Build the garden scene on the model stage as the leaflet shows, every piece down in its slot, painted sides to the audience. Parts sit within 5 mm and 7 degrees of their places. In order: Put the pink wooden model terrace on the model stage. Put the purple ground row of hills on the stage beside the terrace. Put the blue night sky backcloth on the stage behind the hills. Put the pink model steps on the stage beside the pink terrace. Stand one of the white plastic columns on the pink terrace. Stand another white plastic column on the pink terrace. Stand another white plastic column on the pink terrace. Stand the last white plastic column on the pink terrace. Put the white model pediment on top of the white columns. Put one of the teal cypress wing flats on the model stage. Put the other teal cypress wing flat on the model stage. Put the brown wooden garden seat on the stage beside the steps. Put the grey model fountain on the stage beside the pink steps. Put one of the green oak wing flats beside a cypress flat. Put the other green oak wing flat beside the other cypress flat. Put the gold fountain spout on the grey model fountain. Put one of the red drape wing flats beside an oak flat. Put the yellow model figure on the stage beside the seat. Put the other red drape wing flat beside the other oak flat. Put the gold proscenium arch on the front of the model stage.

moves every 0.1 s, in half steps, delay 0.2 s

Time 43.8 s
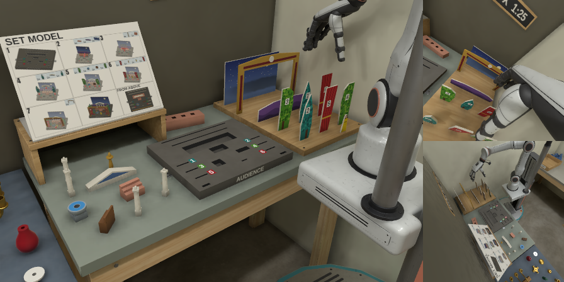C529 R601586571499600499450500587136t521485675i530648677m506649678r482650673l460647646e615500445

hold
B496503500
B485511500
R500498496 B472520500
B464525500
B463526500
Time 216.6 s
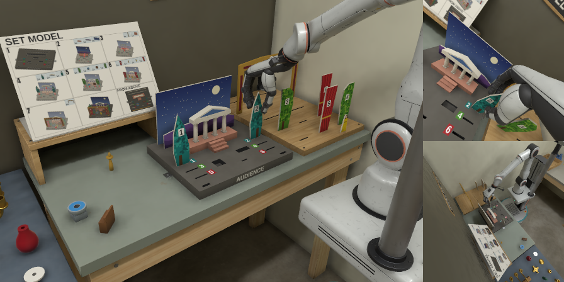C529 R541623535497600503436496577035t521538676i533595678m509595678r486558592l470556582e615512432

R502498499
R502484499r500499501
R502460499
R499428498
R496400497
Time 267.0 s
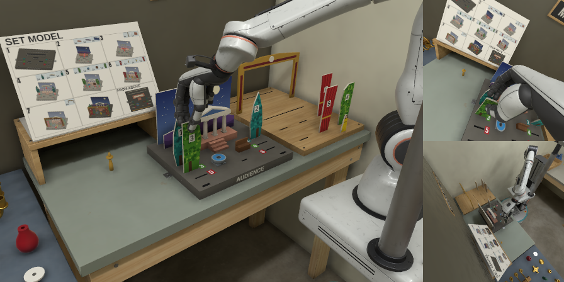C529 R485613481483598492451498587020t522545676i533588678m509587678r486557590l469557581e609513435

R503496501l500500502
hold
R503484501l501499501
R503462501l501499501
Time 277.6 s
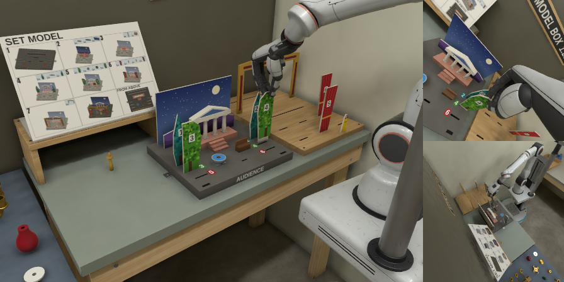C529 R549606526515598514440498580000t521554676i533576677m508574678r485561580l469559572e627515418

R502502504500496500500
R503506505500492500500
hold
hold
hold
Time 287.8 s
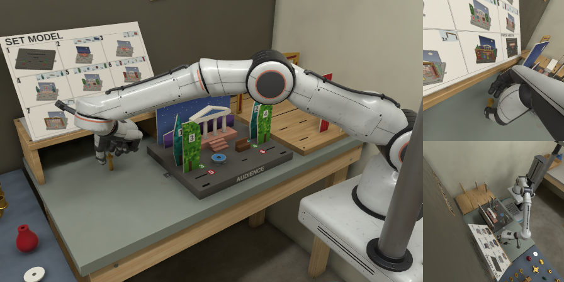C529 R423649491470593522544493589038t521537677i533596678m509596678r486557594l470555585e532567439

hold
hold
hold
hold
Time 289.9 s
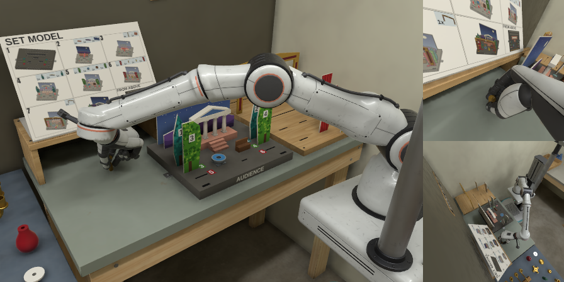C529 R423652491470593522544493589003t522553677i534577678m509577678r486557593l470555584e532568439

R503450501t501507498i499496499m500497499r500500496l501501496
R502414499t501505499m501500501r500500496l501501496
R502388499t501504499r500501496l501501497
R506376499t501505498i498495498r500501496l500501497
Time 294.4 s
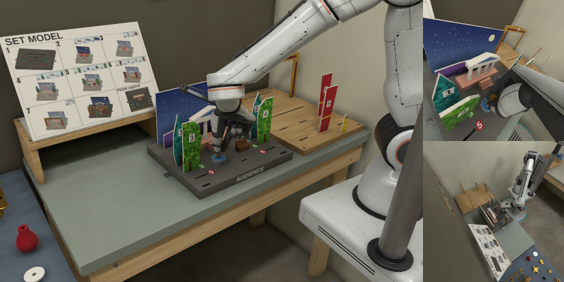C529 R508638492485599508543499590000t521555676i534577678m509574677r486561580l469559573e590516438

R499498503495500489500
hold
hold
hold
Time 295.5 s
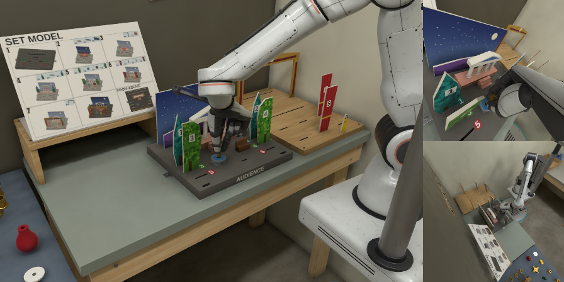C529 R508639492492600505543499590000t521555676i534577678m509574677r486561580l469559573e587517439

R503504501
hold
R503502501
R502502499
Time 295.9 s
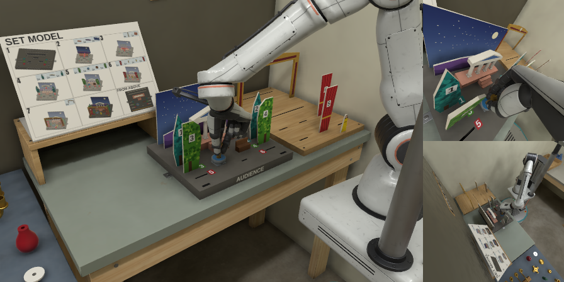C529 R508640492492600505543499590000t521555676i534577678m509574677r486561580l469559573e586517439

R502504499
R502506499
R503508501
R503508501
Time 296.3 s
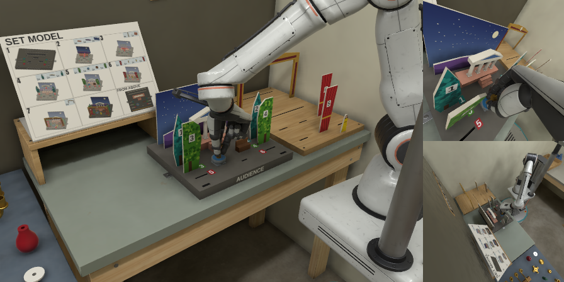C529 R508641491492600505543499590000t521555676i534577678m509574677r486561580l469559573e586517439

hold
R502502499
Rt503506499
hold
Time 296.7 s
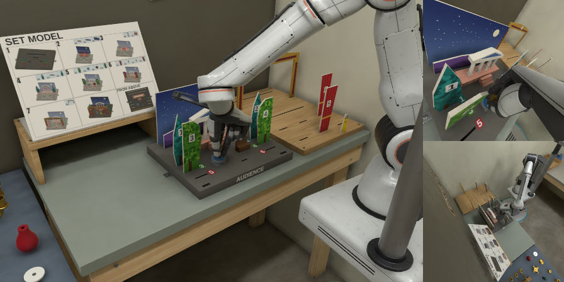C529 R508642491492600505543499590000t521555676i534577678m509574677r486561580l469559573e585518440

R503498501
hold
hold
Rt501503499i499497499
Rt500499500i500499500
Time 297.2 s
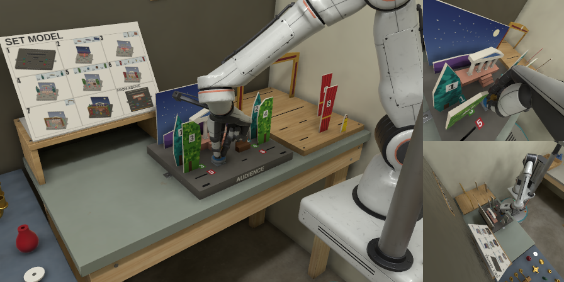C529 R508642491492600505543499590000t522555677i534577678m509574678r486561580l469559573e585518440

Ri500501500m500501500
Rt500498500i500502500m500502500
Rt500498500i500502500m500503500
Rt500497500i500503500m500504500
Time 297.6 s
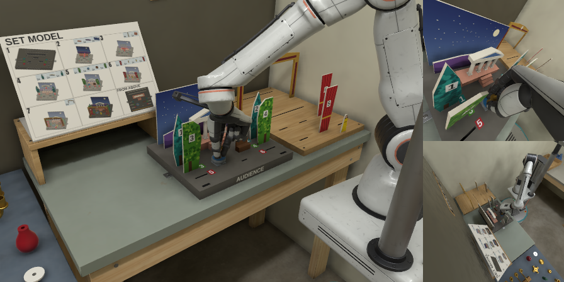C529 R508642491492600505543499590001t522554677i534579679m509574677r486561580l469559573e585518440

Rt500492500i500508500m500511500r500499502l500499502
Rt500488500i499512500m500515501r500495505l501497508
Rm500513501r500498509l500499506
Rm500507500r500500506l500499503
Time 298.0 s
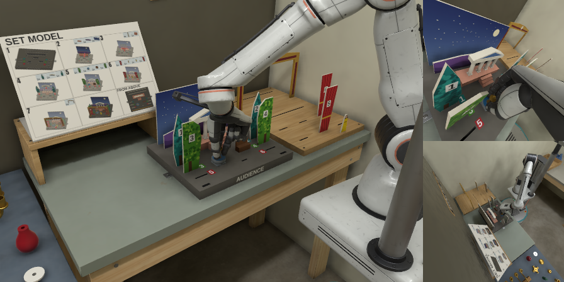C529 R508642491492600505543499590020t521546677i534587678m509586678r486558583l469557576e585518440

Rr500499504l500500502
Rr500500503l501500502
Rr500500503l501500502
Rr500500503l501500502
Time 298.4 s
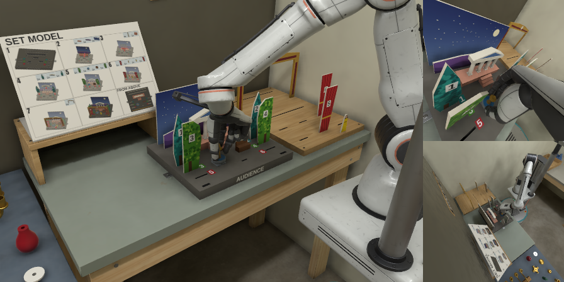C529 R508642491492600505543499590031t521540677i533592679m509593678r486557590l469556581e585518440

Rr500500503l500500502
Rl500500502
Rl500499502
hold
Rl501499501
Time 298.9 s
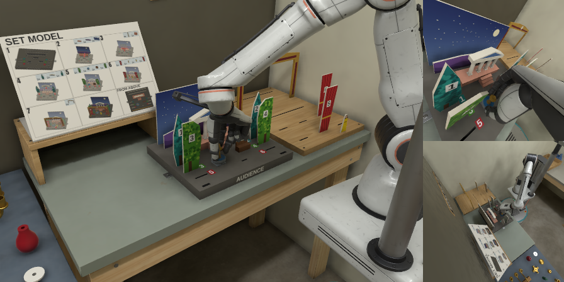C529 R508642491492600505543499590031t521540677i533592679m509593678r486557594l470555585e585518440

hold
R503496501
hold
R502484499
R502464499
R501436502
R501408502
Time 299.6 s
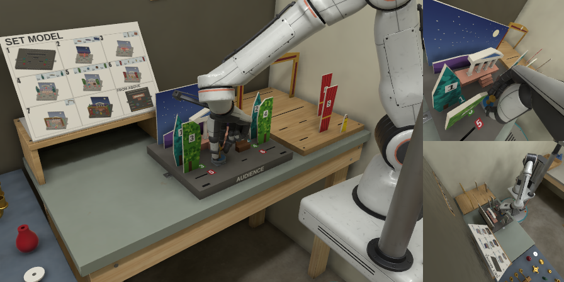C529 R508640491492600505543499590031t521540677i533592679m509593678r486557594l470555585e587517439

R510390506500496500500
R525390514501492497500
R547404530502486495500
R570428545501480493500
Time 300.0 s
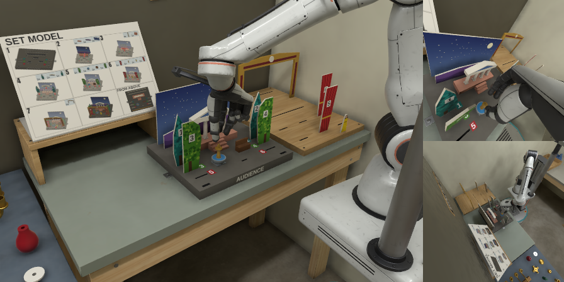C529 R509620492492600504541499591031t521540677i533592679m509593678r486557594l470555585e600514437

R586456555501474493500
R593474560503472492500
R599484562502470490500
R599488562502470490500
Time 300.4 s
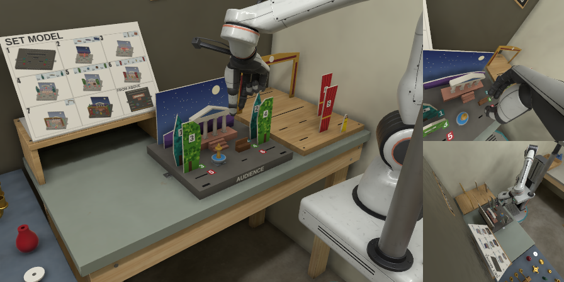C529 R525606502496600503525498597031t521540677i533592679m509593678r486557594l470555585e619513432

R600486564504472491500
R599486562504472491500
R599486562504472491500
R599488562504472491500
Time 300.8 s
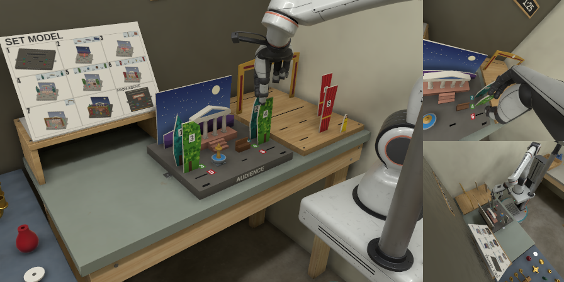C529 R546604515501600503503497600031t521540677i533593679m509593678r486557594l470555585e632515420

R592488559504472491500
R586488555504474491500
R582488552504478491500
R579490550503480492500
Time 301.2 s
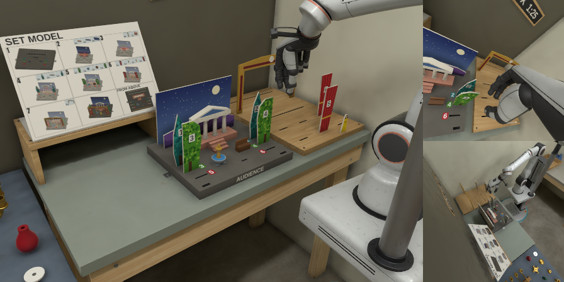C529 R567601528506600505480497598031t521540677i533593679m509593678r486557594l470555585e629518408

R578490548503480492500
R575490547503478492500
R575490547503478492500
R578492548503478492500
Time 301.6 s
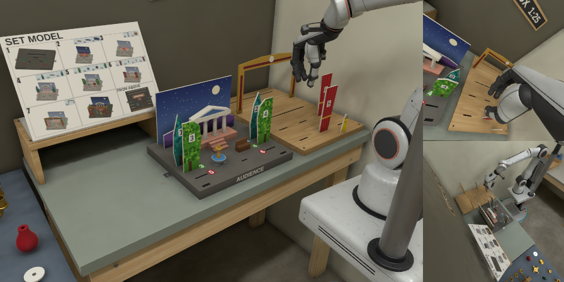C529 R583599538510599506463498593031t521540677i533593679m509593678r486557594l470555585e620517408

R581498549503478492500
R584508552502476490500
R567526540501480493500
R536542522502490495500
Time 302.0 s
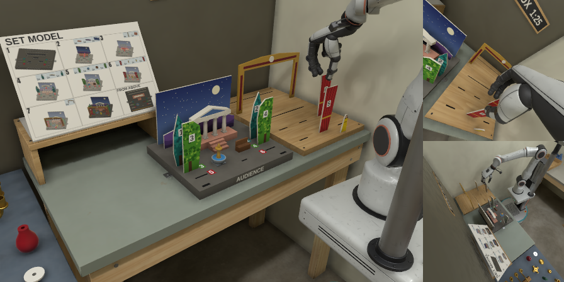C529 R600598548513599510447499585031t521540677i533593679m509593678r486557594l470555585e613514418

R512536505
R501516497501500497500
hold
R499500498
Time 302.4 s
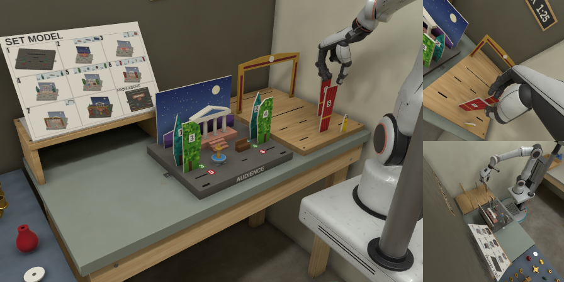C529 R608605553515598511442500581031t521540677i533593679m509593678r486557594l470555585e613513423

hold
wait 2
R497500499
hold
hold
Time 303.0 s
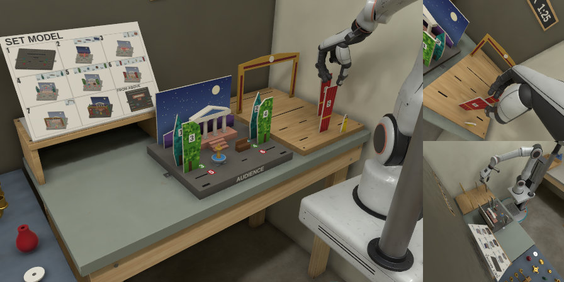C529 R607605553515598511441500581031t521540677i533593679m509593678r486557594l470555585e613513423

R500500500
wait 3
R499518498500498500500t500506500i500495500m500496501
R501536497m500496501
R502540499t500504500m500495500
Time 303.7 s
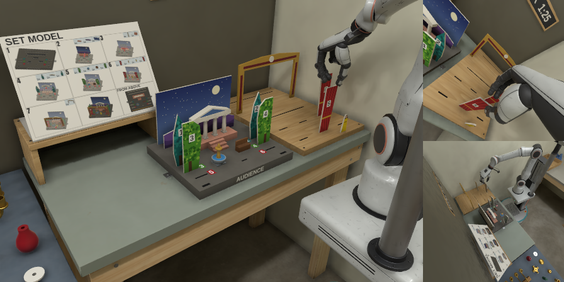C529 R607605553515598511441500581031t521540677i533592679m509593678r486557594l470555585e613513423

R500528500t500506499i500496499m500497499r500500498l500500499
R499516498t500500499i500499500r500500499l500501500
Rt500499500
Ri500501500r500500501l500500501
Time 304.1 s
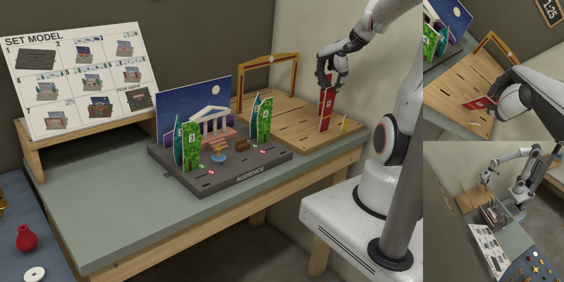C529 R607613553515598511441500581017t522548676i533586678m509587678r486557593l470555584e613513426

hold
hold
Rt500505500i500495500m500495500
hold
Rt500505500i500495500m500495500
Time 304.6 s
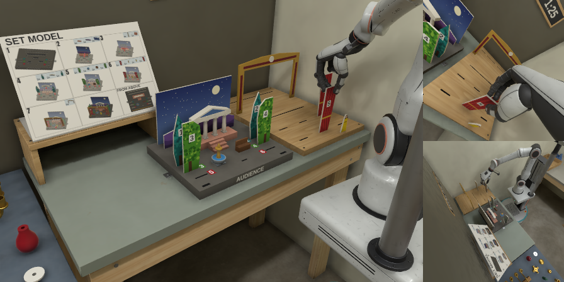C529 R607613553515598511441500581018t521547677i533586678m509586678r486557594l470555585e613513426

Rt500505500i500494500m500495500
Rt500504500i500495500m500495500
Rt500505500i500494500m500495500
Rt500502500i500495500m500495500
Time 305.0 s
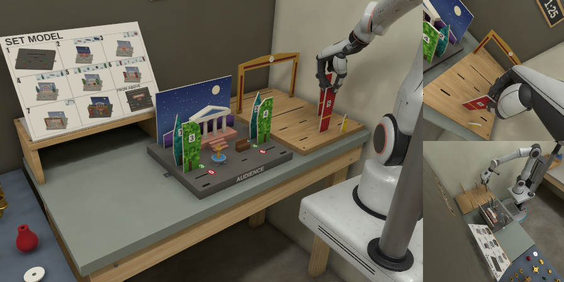C529 R607613553515598511441500581004t522553677i533578678m509579678r486557594l470555585e613513426

Rt500503499i500498499m500499499l500500499
Rt501510497i499496498m500497498r500500497l501500497
Rt501516494i498494497m499495497r500500496l501501496
R502490499t501517494i498492497m499493497r500500496l501501496
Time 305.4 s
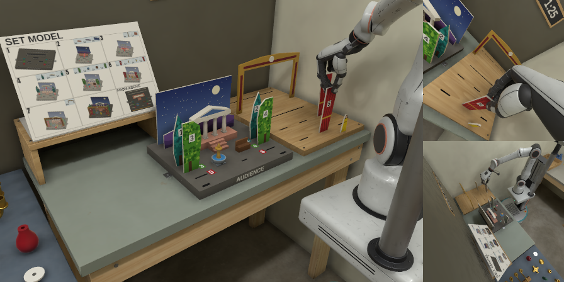C529 R607613553515598511441500581001t522554677i534576678m509577678r486557593l470555584e613513426

R502472499i498491497m499492497r500500496l501501496
R501444502r500500496l501501497
R502420504t502516495r500500496l500501497
R488408504m500493496r499501496l500501497
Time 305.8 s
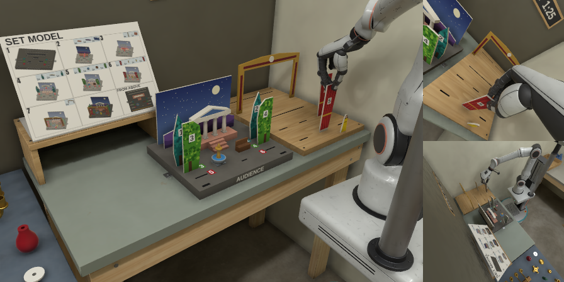C529 R607607553515598511441500581000t521555676i534576678m509577678r486557588l470557579e613513423

R469406505
R445418492500498500500r500501496l500501497
R423434467
R409444445501500502500r500501497l500501497
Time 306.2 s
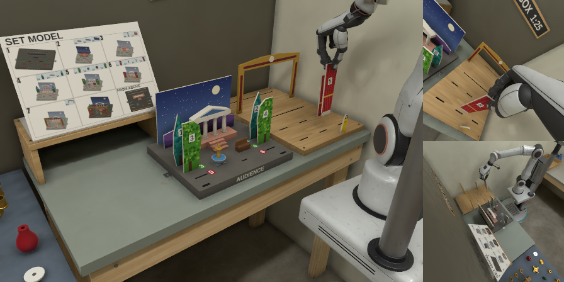C529 R601588553515598512440500580000t521555676i534576678m509577678r486558583l470558575e614514419

R409448434
R410452433r499502498
R409458431499498503500
R408462430
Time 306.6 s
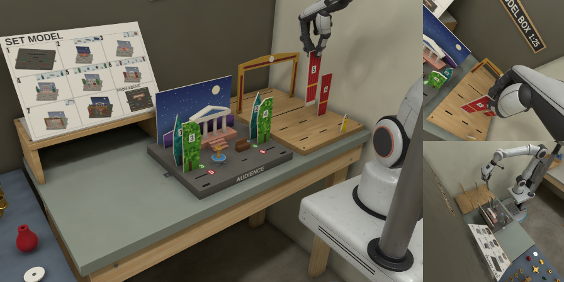C529 R581576540516598513441499581000t522555676i534576678m509577678r486559580l469559573e620516408

R405466427
R404470425
R404474425
R406476424497498504500
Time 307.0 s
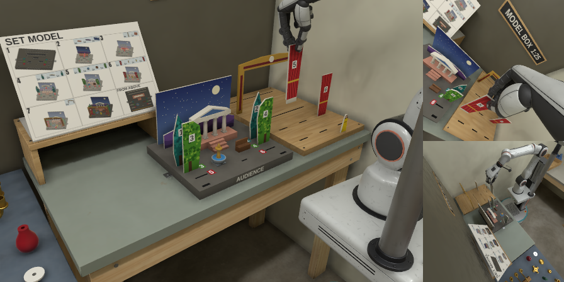C529 R561569524516598513441499581000t522555676i534576678m509577678r486560580l469559572e631518407

R406480424
R403484423
R404488425498498501500
R405490423
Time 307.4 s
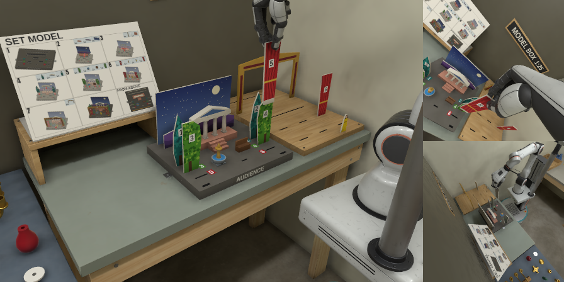C529 R540564508515598514441498581000t522555676i534576678m509577678r486560580l469559572e637517417

R405490423
R408490423
R405490423496498502500
R408502425
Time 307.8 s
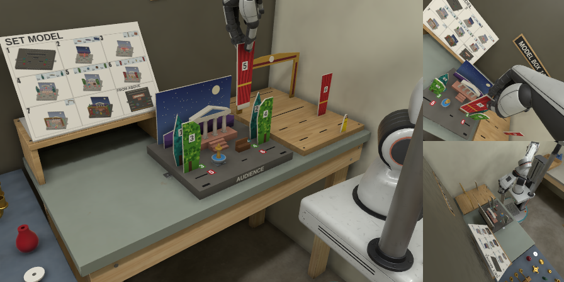C529 R519561492515598514441497581000t522555676i534576678m509577678r486560580l469559572e631514428

R412520428498498501500
R424550438
R447584457
R470610477
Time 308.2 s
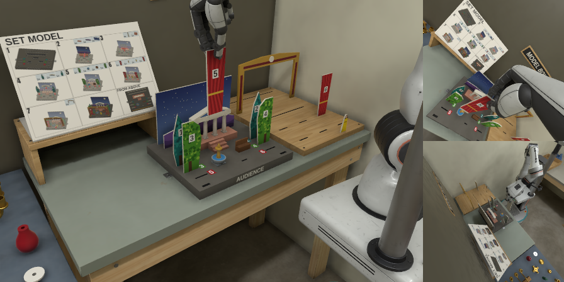C529 R500565477514598514440497580000t522555676i534576678m509577678r486560580l469559572e617512433

R492620493
R502620499
R504614503
R504592503
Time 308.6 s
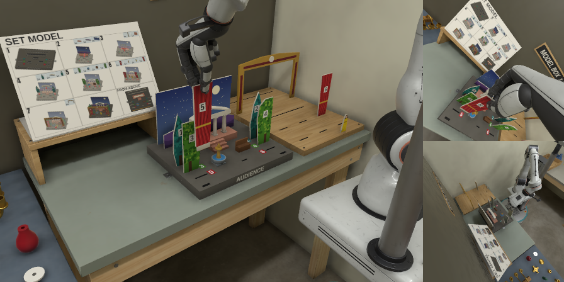C529 R495589473515598514440497580000t522555676i534576678m509577678r486560580l469559572e612512434

R504564503
R505538502
R505516502
R503502501
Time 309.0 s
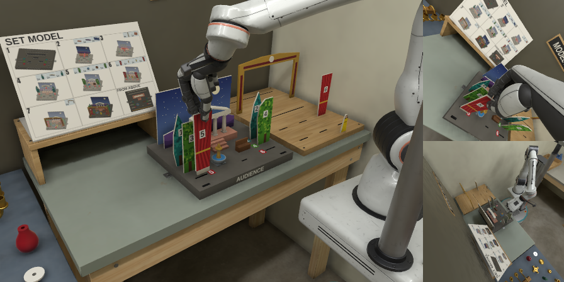C529 R495605474514598514440497580000t522555676i534576678m509577678r486560580l469559572e609513434

R503498501498500501500
hold
hold
hold
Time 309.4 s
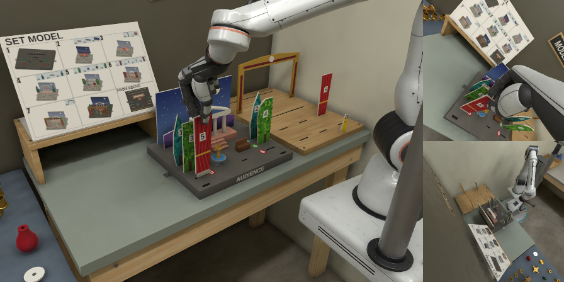C529 R495605474514598513440498580000t522555676i534576678m509577678r486560580l469559572e609513434

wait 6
R503498501
hold
hold
R503500501503500501500
R503502501504502503500
R503502501504504504500
R501500502504504504500
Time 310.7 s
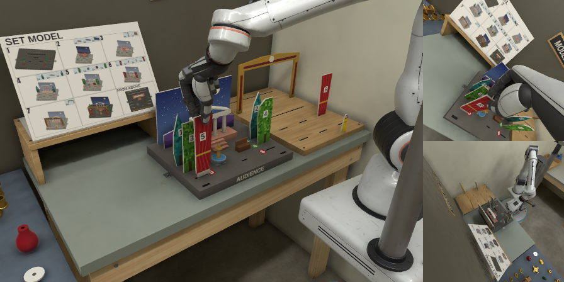C529 R496605474513598514440497580000t522555676i534576678m509577678r486560580l469559572e609513434

hold
hold
hold
hold
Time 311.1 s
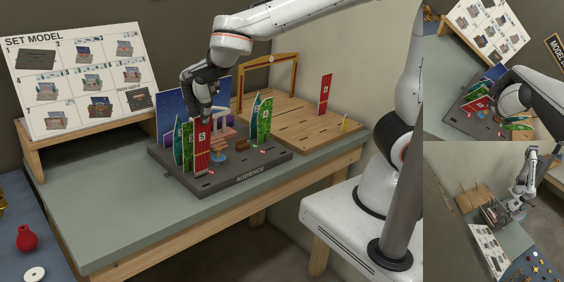C529 R495606474512598516442493581000t522555676i534576678m509577678r486560580l469559572e610513434

hold
hold
Rt503515495i498491496r500502499
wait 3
R503502501t501516495i498492497
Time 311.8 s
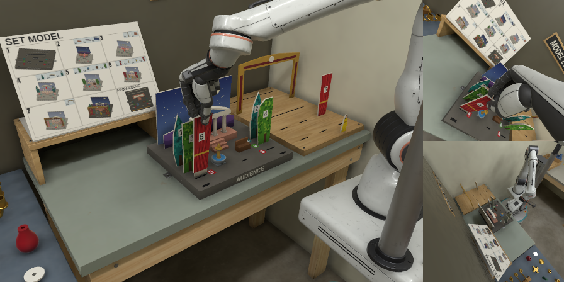C529 R495606474512598516442493581000t522555676i534576678m509577678r486561579l469559572e610513434

R503504501500502500500
R503506501
R502504499
R502504499
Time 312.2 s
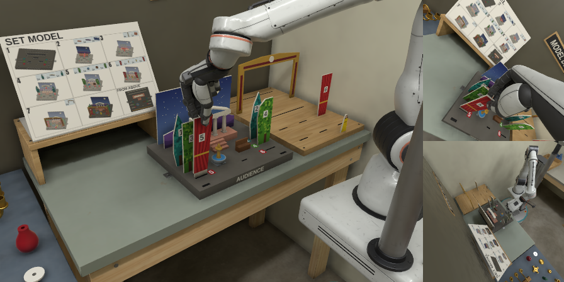C529 R495607474512598516443493582000t522555676i534576678m509577678r486561579l469559572e609513434

R503502501
R503502501
R503504501
R503506501
R503510501
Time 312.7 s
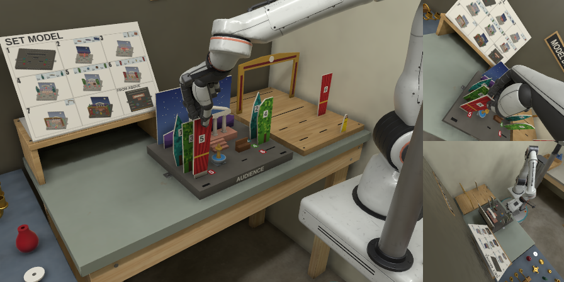C529 R495607474512598516443493582000t521556676i534576678m509577678r486561579l469559572e609513434

R503514501
R503498501500500500500
R503498501
hold
hold
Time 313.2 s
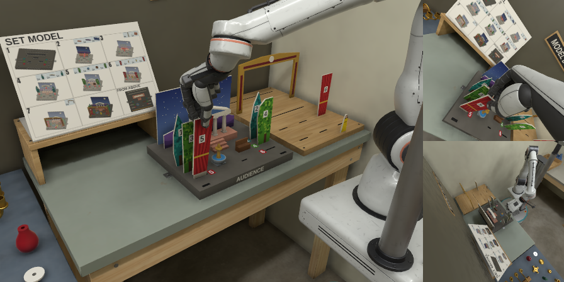C529 R495607474512598516443493582000t521555677i534576678m509577677r486561579l469559572e609513434

hold
R500492500
R500488500501500497500
R499490498502500495500
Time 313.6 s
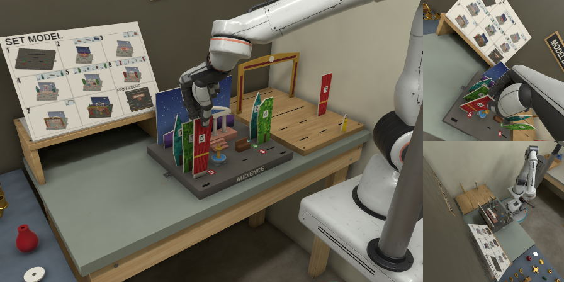C529 R495607474512598516443493582000t521555677i534576678m509577677r486561579l469559572e609513434

R496496497504500494500
hold
hold
hold
